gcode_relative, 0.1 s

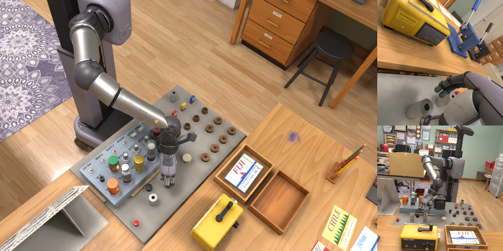R 567 -419 93, 0 0 -100, 43 -90 0, 43, tips 13 12 105, 20 67 105, 6 67 105, -8 34 56. Base. Camera 733 -843 1089, -17 54 -82, 89 44 11

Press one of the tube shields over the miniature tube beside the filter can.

G91 G1 X-0.3 Y-0.4 Z0.5
